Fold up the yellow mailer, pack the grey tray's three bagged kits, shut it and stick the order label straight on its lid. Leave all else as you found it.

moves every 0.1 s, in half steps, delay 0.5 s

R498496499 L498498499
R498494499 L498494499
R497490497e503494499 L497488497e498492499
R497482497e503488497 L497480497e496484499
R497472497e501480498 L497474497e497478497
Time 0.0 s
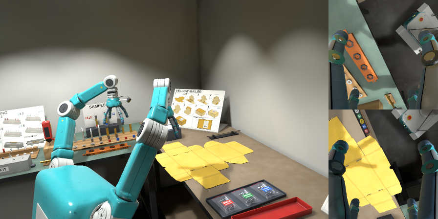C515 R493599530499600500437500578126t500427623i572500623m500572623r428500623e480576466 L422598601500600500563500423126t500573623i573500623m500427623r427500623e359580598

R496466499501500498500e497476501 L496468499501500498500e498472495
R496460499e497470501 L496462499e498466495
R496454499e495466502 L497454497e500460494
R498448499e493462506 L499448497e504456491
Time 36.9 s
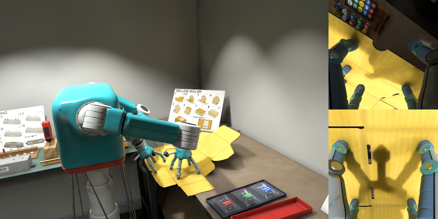C515 R511655541500600500547500589126t500427623i573500624m500573624r427500623e511582471 L473653557545589503411545494099t500556623i557500623m500444623r444500623e454601628

L523462522495482528500t500494500i490500499m500510499r510500499
L526472521495484535500t500477498i476500493m500525493r524500493e509474515
L529476520494486536500t500465494i462500485m500539485r538500485
L535480521492486536500t500469493i468500485m500532485r532500485
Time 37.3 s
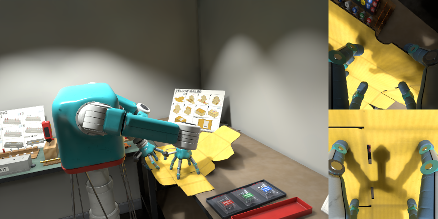C515 R511655541500600500547500588126t500427623i573500623m500573623r427500623e511582471 L477647560549587506414549489083t500552623i544500623m500456623r456500623e455599630

L539484520490486535500t500500501i516500505m500484505r484500505
Rt500510503 L546490519491490533500t500508503i527500511m500473511r473500511
Rm500495503 L546498519491496529500t500509503
Ri492500503 L535522514493498517500t500501501
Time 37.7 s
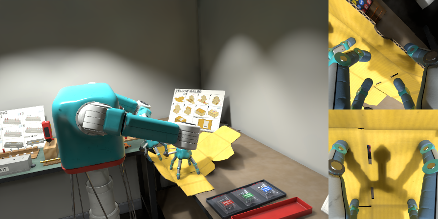C515 R511655541500600500547500588126t500427623i573500623m500573623r427500623e511582472 L481641564527596506407528477046t500539622i521500618m500479618r479500618e457595633

L520544508t500497501
Rm500494502r507500503 L512558503t500495500
L508560501t500493499
L506552502500500500500t500492499
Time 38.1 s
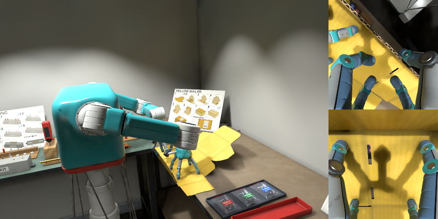C515 R511655541500600500547500588126t500427623i573500623m500573623r427500623e511582472 L489640568503600500405503469061t500541624i532500622m500467623r467500623e458592633

L503544503t500494499
L503526503
L501522503t500495499
Rt500509503 Lm500499501
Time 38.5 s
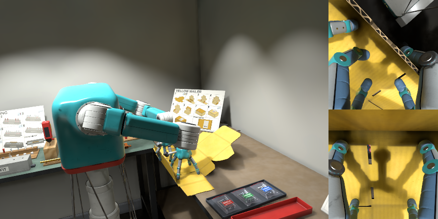C515 R511655541500600500547500588126t500427623i573500623m500573623r427500623e511582472 L492650568501600499405501468063t500540624i536500623m500464623r464500623e456596632

Li501500501
R500520496i492500503r508500502 L503522503r499500502
R505496498i492500504m500494502 Lt500495499i501500502
R513468499
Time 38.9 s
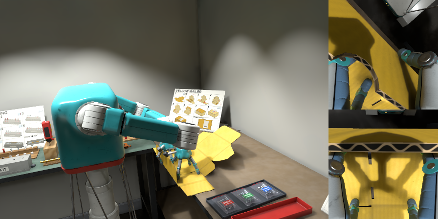C515 R511655541500600500547500588126t500428623i573500623m500573623r427500623e511582472 L492653569502600500405502468061t500538624i536500622m500464622r463500622e455598632

R523450496500504500500i495500503
R530448484500510500500t500495498i503500498m500502499r496500499 Lt500494499m500498502
R542452459500522500500t500492497i506500497m500505498r493500498 Li502500502
R558450437500534500500 Lr499500503
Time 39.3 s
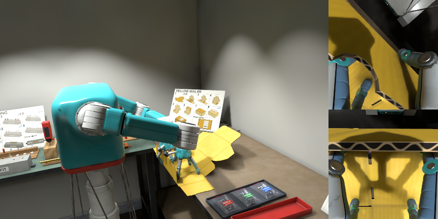C515 R511654540500600500547500588126t500431625i571500624m500572624r430500624e511582471 L492653569502600500405502468061t500538623i536500622m500464622r463500622e455598632

R565454429500538500500t500496499i504500498m500503499e506464431
R564464431500538500500e502466436
R562484437500538500500 Lt500493498i503500501m500497501r499500502
R563502441500538500500
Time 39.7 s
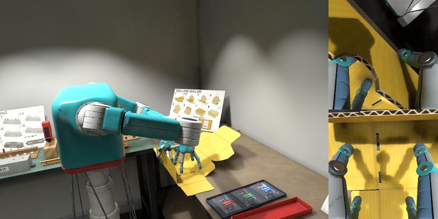C515 R517644536500600500555500584125t500431624i569500625m500570624r431500624e513576466 L492653568502600499405502469061t500538623i536500623m500464623r463500622e455598632

R561516445500538500500
R560522449500538500500
R560524449500538500500
R555522453500536500500 Li504500502m500496501r498500502
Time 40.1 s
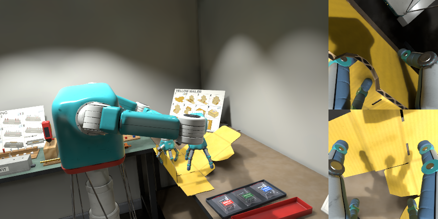C515 R531636521501600500576499565126t500427623i572500623m500573623r428500623e514570453 L492653568502600500405502469060t500538623i536500623m500464623r464500623e455598632

R536514469500524500500 Lt500492499
hold
Lm500496500
hold
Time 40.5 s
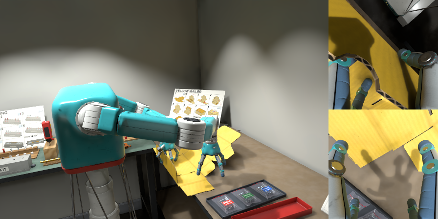C515 R543640509501600500592499540126t500427623i572500623m500573623r428500623e512572447 L492653568502600500405502469060t500538623i536500623m500464623r464500623e455598631

Lt500492498i505500501m500495500
hold
R506500502 Lm500498500
R507502503
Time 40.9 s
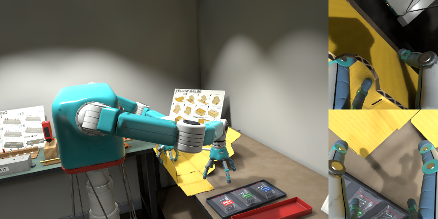C515 R548642505501600500595499530126t500427623i572500623m500573623r428500623e512573445 L492653568502600500405502469060t500537623i536500623m500464623r464500623e455598632

hold
L501524503499500502500t500491498i505500502r497500502
Lm500499501
Li506500502m500500501
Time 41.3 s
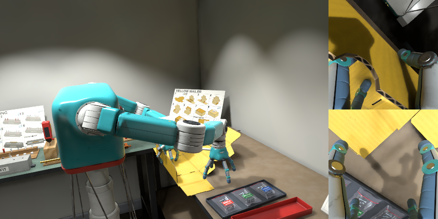C515 R548642505501600500595499530126t500427623i572500623m500573623r428500623e512573445 L492653568501600500405501469063t500537623i536500623m500462623r464500623e455598631

R502500501i510500495r501500499
Ri517500491r513500504
Ri516500491r518500505 Lm500501501
Ri514500490r518500504 Lm500501500
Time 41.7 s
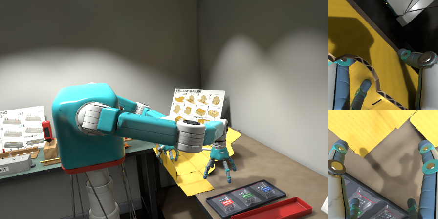C515 R548642506501600500595499530126t500427623i572500623m500573623r428500623e512573446 L492653568501600500405501469063t500537623i536500623m500461623r463500623e455598631

Ri511500491r518500502 Li507500502
Ri509500492r518500501 Lm500502500
Rr518500500 Lt500490498
Rr518500499
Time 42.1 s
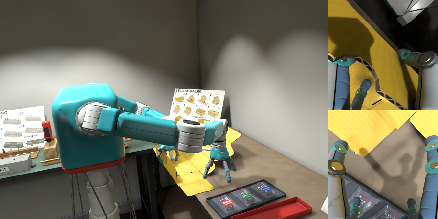C515 R548642506501600500595499530126t500427623i586500616m500573623r437500626e512573446 L492653568502600500405502469063t500537623i536500623m500462623r463500623e455598631

Ri501500499r518500497 Lm500503500
Rr517500496 Li508500502
Rr517500495 Lr496500502
Rr516500494 Lm500504500
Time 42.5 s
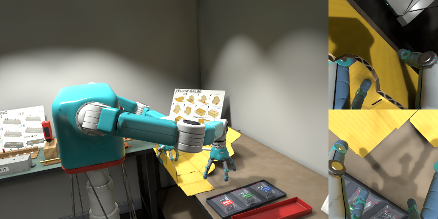C515 R548642506501600500595499530126t500427623i597500607m500573623r459500628e512573446 L492653568502600500405502469063t500537623i536500623m500462623r463500623e455598631

Rr516500493
R510502496496500500500r515500492
R535510482483500495500r513500493 Lt500490497i509500502m500505500
R552522473475502492500r512500493
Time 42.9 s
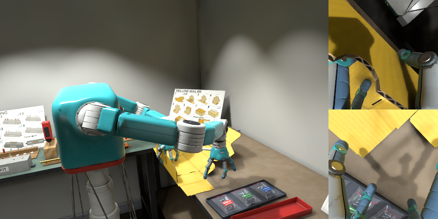C515 R548642506501600500595499530126t500427623i598500606m500573623r480500624e512573446 L492653568502600500405502469063t500537623i536500623m500462623r463500623e455598631

R540540482477502493500r509500495
R519548495484500496500 Lt500489498
R503538514490500498500r503500498
R494516526496500499500
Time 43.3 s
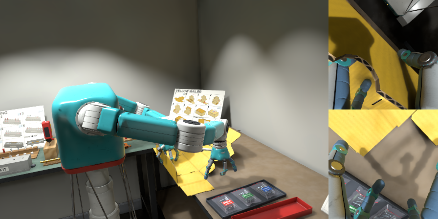C515 R553644503503600492595499530126t500427623i598500606m500573623r499500615e512573448 L492653568502600500405502469062t500537623i536500623m500462623r463500623e455598631

R488490525 Li510500502
R482474519502500501500
R474474516509500504500e501484477
R463482517519500506500e500488463 Lm500505499
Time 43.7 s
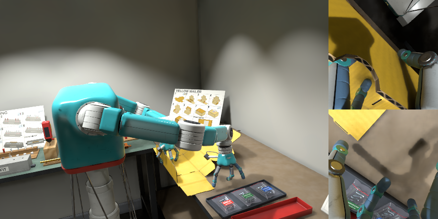C515 R556652502505598482596500530126t500427623i598500606m500573623r506500611e513577457 L492653568502600500405502469061t500537623i536500623m500463623r463500623e455598631

R455490521525498508500i505500496
R451492530525498508500i506500495 Lt500489497i511500502
R459488544515500506500i505500496 Lm500501500
R465488559i501500499 Lm500497500r495500501
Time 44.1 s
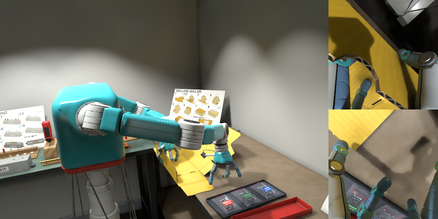C515 R551648506505599486596500529126t500427623i595500609m500573623r507500611e513575456 L492653568502600500405502468061t500537623i536500623m500463623r463500623e455598631

R475498574i499500500 Lm500496501r495500502
R482508555i498500501
R477506488i498500501
R468502425 Lt500488497
